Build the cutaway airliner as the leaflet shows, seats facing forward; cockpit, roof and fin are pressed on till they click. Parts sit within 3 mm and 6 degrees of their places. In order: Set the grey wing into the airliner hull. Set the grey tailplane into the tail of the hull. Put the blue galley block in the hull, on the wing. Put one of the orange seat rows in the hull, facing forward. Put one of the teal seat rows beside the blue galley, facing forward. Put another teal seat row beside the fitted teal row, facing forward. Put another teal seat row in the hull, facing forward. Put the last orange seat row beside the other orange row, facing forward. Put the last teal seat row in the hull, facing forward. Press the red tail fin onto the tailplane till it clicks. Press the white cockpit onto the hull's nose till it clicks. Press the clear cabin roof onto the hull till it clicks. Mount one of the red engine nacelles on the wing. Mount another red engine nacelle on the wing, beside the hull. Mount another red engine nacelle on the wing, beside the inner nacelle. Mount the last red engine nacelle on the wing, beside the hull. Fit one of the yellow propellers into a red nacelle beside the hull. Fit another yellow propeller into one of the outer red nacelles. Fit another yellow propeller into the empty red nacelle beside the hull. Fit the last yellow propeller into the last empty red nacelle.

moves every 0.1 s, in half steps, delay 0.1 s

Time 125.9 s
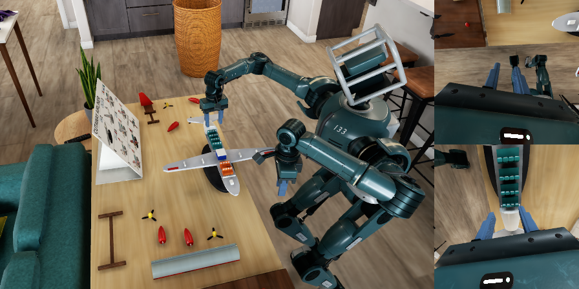C540 R497732563499600500411499455050e546687617 L549700434499600500501500600028e610661394

R524486553500432500500
R523488554500430500485
R523490554500430500500
R523492554502430499500
R524494553502432499500
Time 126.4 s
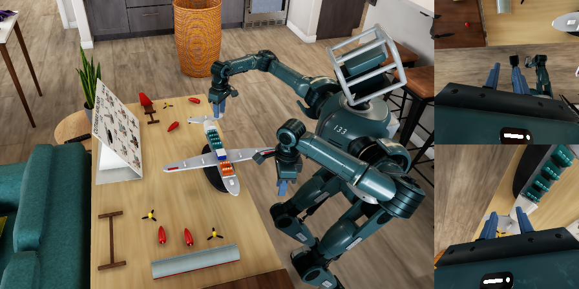C540 R503728577499600499453499412036e555688627 L549700434498600500501500600028e610661394

R523498549500436500500
R520500544500444500500
R514504533502456499500
R509508522502470499500
R505508513500482500500
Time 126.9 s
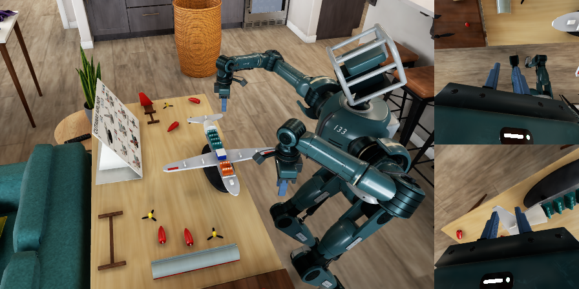C540 R508728588500600500500500400035e564691634 L549699434498600500501500600028e610661394

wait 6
R499500498
hold
hold
hold
R500496500e499488498 L500496500
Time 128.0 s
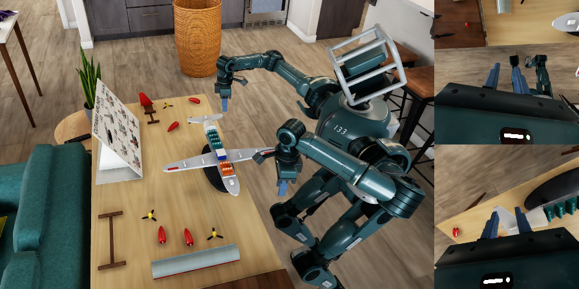C540 R508729589500600499505500400035e565692634 L549700434498600500501500600028e610661394

R500484500e500478500 L500484500e500484500
R500468500e500466500 L500468500e500468500
R500454500e499460498 L500454500e500456500
R500444500e497452499 L500444500e499450503
R500446500e499452498 L500446500e499452503
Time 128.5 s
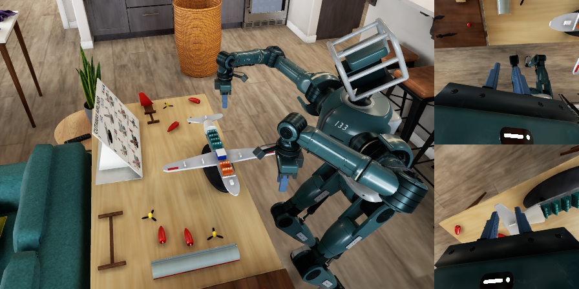C540 R508723589500600499505499400035e565686634 L549693434498600500501500600028e610655394

R501456502e500456500 L500456500e500458500
R501460502e500458500 L500458500e500458500
R500460500e500460500 L500460500e500460500
R500460500e499460498 L500460500e500460500
R500472500e500462500 L500472500e501464497
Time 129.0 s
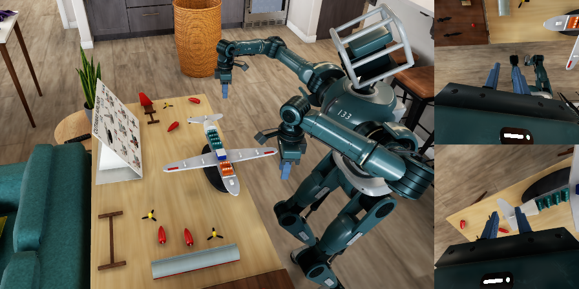C540 R508712589500600499505499400035e565674634 L549682434498600500501500600028e610643394

R500486500e501474502 L500486500e501476497
hold
hold
hold
hold
